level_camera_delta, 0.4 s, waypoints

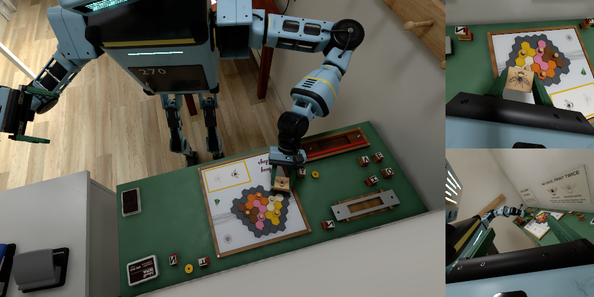R -475 466 335, 98 7 -17, -19 38 -90, 110. L 159 769 250, -10 77 -63, -99 -1 15, 50. Base. Camera 847, -5 89 45, 100 6 0

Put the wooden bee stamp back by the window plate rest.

R500500500 L582500482500450499490
